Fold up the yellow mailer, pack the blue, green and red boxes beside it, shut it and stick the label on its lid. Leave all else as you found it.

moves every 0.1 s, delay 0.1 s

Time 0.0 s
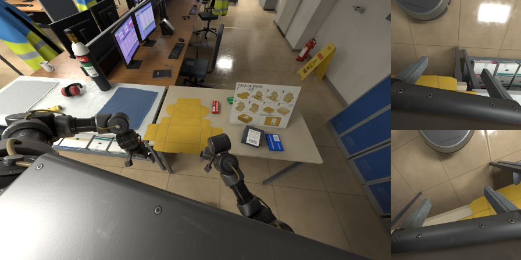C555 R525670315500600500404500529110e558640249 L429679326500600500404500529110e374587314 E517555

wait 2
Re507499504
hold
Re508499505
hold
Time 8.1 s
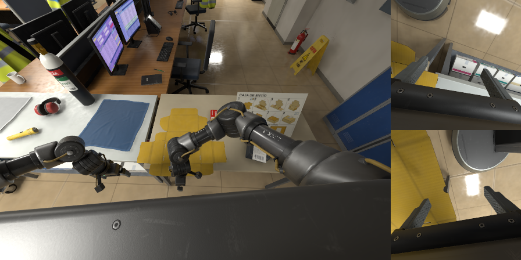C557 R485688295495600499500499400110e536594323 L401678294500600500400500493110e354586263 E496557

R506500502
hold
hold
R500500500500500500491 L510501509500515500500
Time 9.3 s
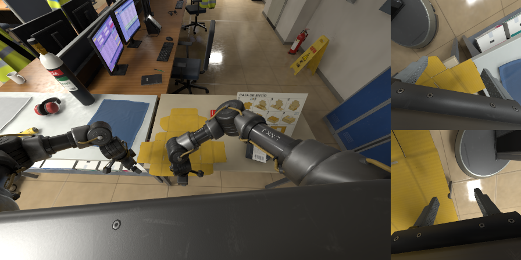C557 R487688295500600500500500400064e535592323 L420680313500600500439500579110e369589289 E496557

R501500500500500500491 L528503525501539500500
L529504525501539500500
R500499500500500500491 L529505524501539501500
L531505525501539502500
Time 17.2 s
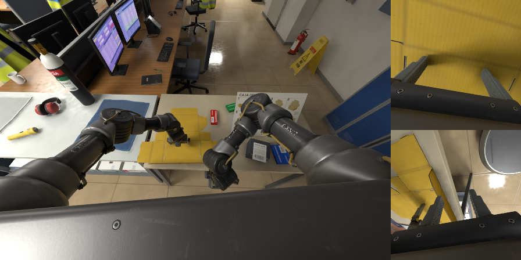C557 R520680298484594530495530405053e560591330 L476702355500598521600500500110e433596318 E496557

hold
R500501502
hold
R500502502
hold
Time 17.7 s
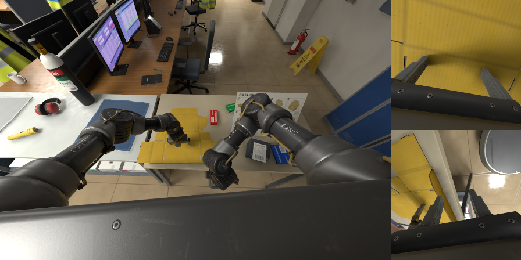C557 R520680298484594530495530405053e560591330 L476702355500598521600500501110e433596318 E496557

hold
hold
R500520509499500500500e528508497
R501539517e553522488
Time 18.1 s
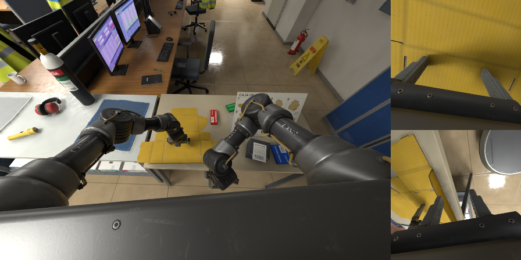C557 R520682299484594530495529404053e563592330 L477702355500598522600500501110e433596319 E496557

R505547525e562527482
R506541526e551524481
R504526530e536512488
R501512531e521500497
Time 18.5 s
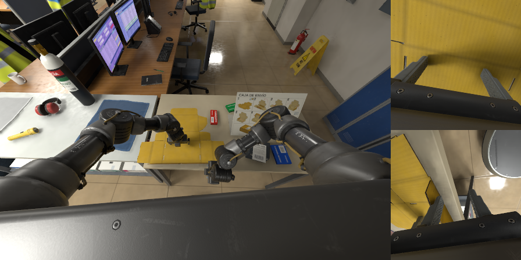C557 R521697307484594529495529404053e578600324 L476702355500598521600500501110e432596318 E496557

R495503533e506493504
R489501532e495492506
R481500527e485495506
R476499520500500500494e479498504
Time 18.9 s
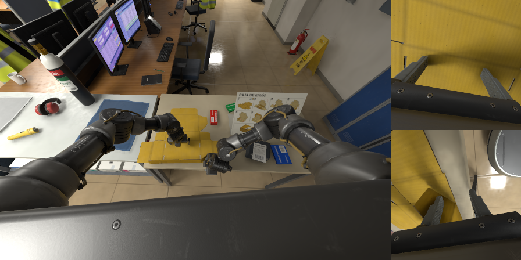C557 R518699319484594529495529404053e580599325 L476702355500598521600500501110e433596318 E496557

R472495512501500500500e476500503
R474492505502501500473e477501502
R476492499e478503500
R478495496501500500477e480504499
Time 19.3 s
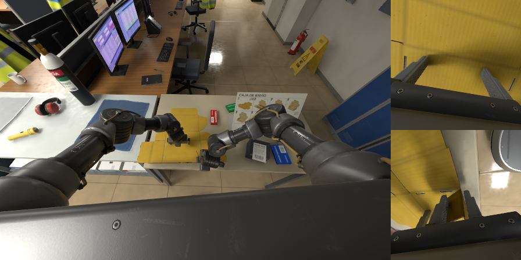C557 R508696322484594531495530405026e572599326 L476702355500598521600500500110e433596318 E496557

R482496495e484504498
R485496495501500501496e488503499
R491498496
hold
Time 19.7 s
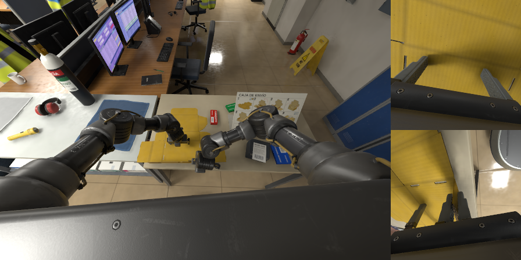C557 R504695319484594531495531405009e567600325 L476702355500598522600500500110e433596318 E496557

hold
R499500501500500501524 L500511498
R502497504
R506492507500500500539
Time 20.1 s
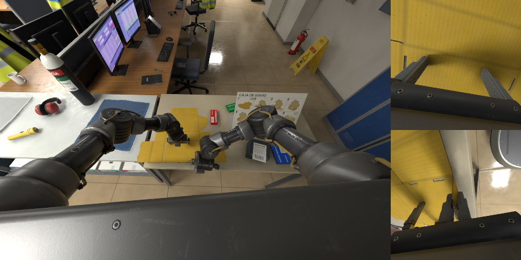C557 R503695319483593531495531405013e566601325 L476702355500598522600500500110e433596318 E496557

R511484506
R513477502500500500515
R515469497e511483509
R517465495499499500491e509479510
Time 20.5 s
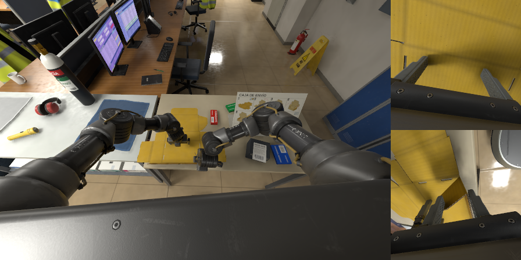C557 R507687320483593532495531405050e570597327 L476702355500598522600500500110e433596318 E496557

R517472504498490497500
R517486515497480494486
R516496525496473493500
R516500528495471493490
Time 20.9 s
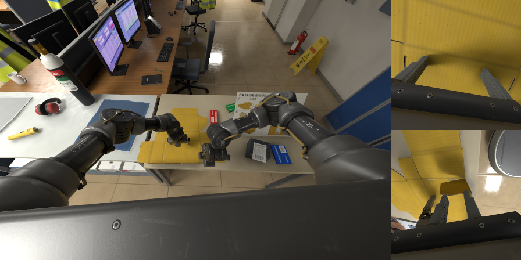C557 R514678322483595526513529405031e577588331 L476702355500598522600500500110e433596318 E496557

R517501530495470493500
R517501529495470493491
R517501530495470492500e504477507
R517501530495470492494e497479507
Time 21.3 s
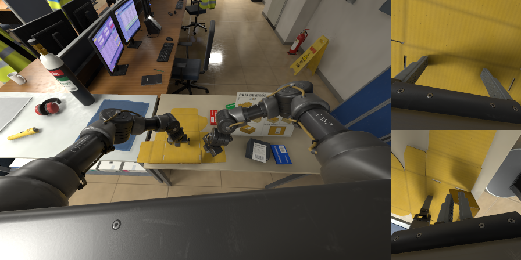C557 R520678333484598513551520417012e584580333 L476702355500598522600500500110e433596318 E496557

R516501531495470493500e493480507
R517503530496470493495e490484506
R516507533500471492500e483487506
R514513536504471492500e480496504
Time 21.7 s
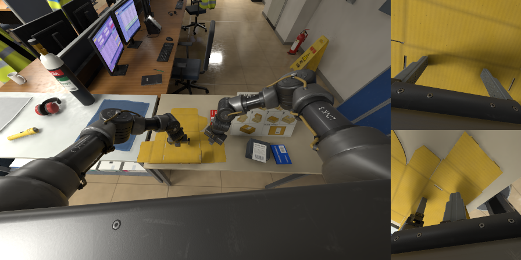C557 R528679345492600502585508448000e580571336 L476702355500598522600500500110e433596318 E496557

R512519540508472493500e485509500
R511524541511472493500e488516497
R511527542512472493500e490521495
R510526542512473494500e492522494
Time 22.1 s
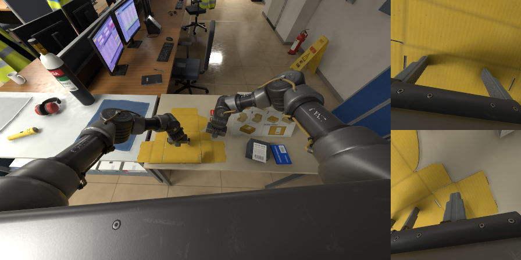C557 R532687361499599513599503484000e575576336 L476703355500598522600500500110e433596318 E496557

R507518529509482496500e498517495
R503508514505491498500
hold
hold
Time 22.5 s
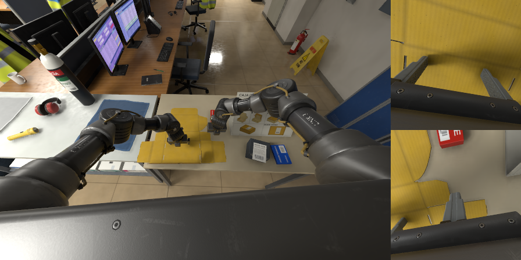C557 R534691368500598521600500501000e574580335 L476702355500598522600500500110e433596318 E496557

hold
hold
R499502501
R499503500
hold
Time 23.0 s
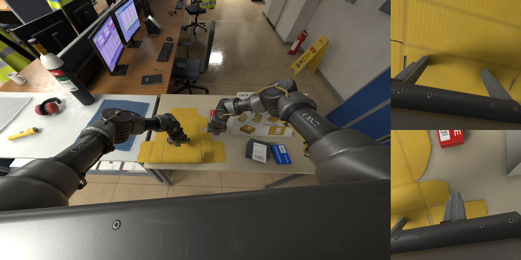C557 R534692368500598521600500501000e574580335 L476702355500598522600500500110e433596318 E496557

hold
hold
R499519501500501500500
R499535501
R498534500e490530488
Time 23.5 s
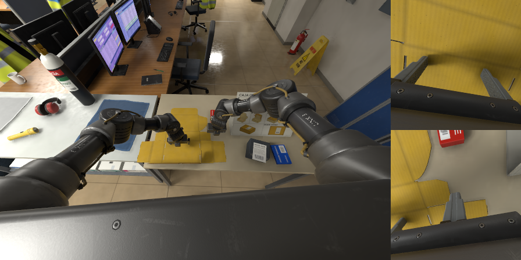C557 R534696367500598521600500500000e571585333 L476702355500598522600500500110e433596318 E496557

R498518502e496520492
R499508502
R499506501
R495504501
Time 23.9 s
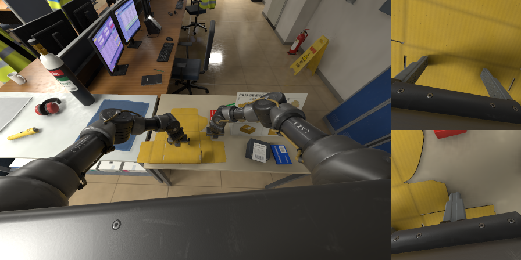C557 R533703367500598521600500500000e570590331 L476702355500598522600500500110e433596318 E496557

R492502501
R491501502
R494500502
R494496502499500501500
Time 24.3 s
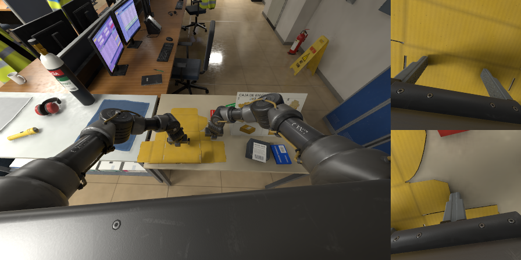C557 R531703367500598521600500500000e568591330 L476702355500598522600500500110e433596318 E496557

R493491502499500503500
R492486501500500508500
R490484501500500513500
R488483501500500517500
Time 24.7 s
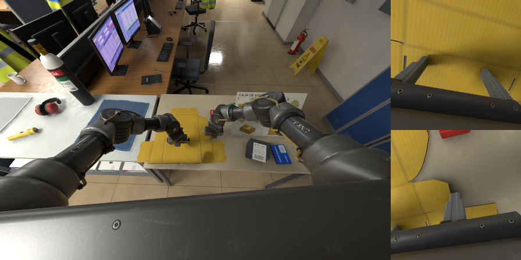C557 R531699367496598521600504499000e574588332 L476702355500598522600500500110e433596318 E496557

R486484501500500519500
R483485501500500520500
R479486501499499520500
R472489502499499517500
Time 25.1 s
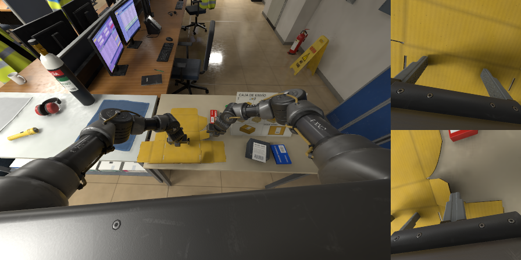C557 R527693368473594522596527499000e587586330 L476702355500598522600500500110e432596319 E496557

R466494501499500514500
R461501502500500510500
R459507502500500508500
R460516501500500507500
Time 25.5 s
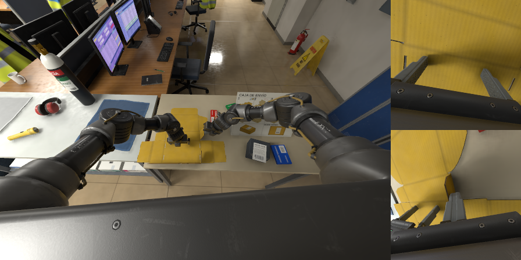C557 R516690368459589521591542499000e587589329 L476702355500598522600500500110e433596318 E496557

R464522501500500507500
R473527501500500507500
R483526501500500506500
R492518501
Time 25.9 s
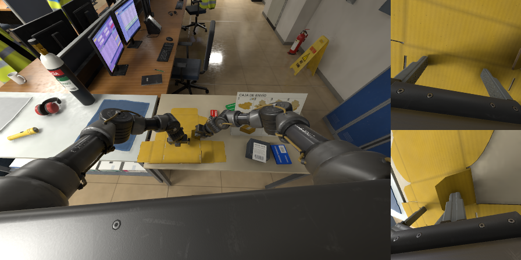C557 R502698368451584521586551500000e576598326 L476702355500598522600500500110e433596318 E496557

R498505501500500500500
R505488501500500496500
R513472501500500493500e518469516 L500509498
R524460502500500488500e521456521 L500498498
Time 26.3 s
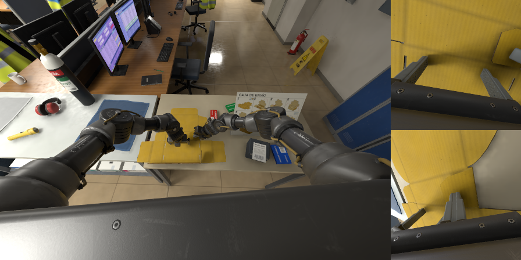C557 R502698367451584521586550500000e576596327 L476702355500598522600500500110e433596318 E496557

R530459500499500484510e514453521 L500485499
R524463496499500480509e500459518 L497473501e488480510
R511470490500500480530e482467515 L491469504500500500474
R487481481500500480500 L475476506
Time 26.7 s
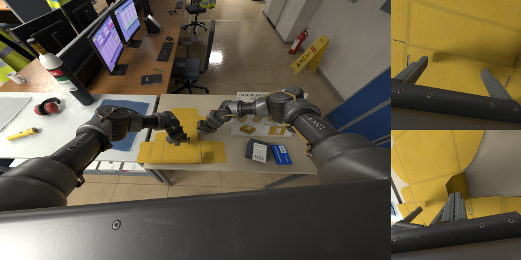C557 R510683366470593521595531499008e577580333 L475696354500598521600500500110e428589320 E496557

R468492475500500480538 L459485509500500500460
R456501472500500481500 L448491513500500500470
R459508474500500483538 L444493514500500500460
R473525482500500488500 L445493514
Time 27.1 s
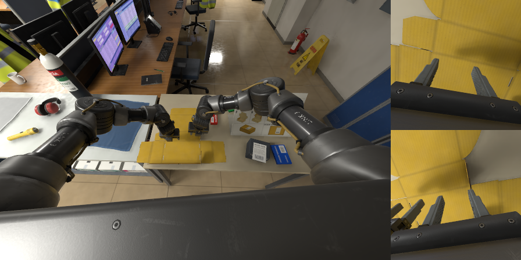C557 R499681357493598521600507500059e552580333 L460690358500598521600500500054e414584320 E496557

R488538490 L446493513500500500464
R498532496 L447493513
L449495514500500500479
L457507511
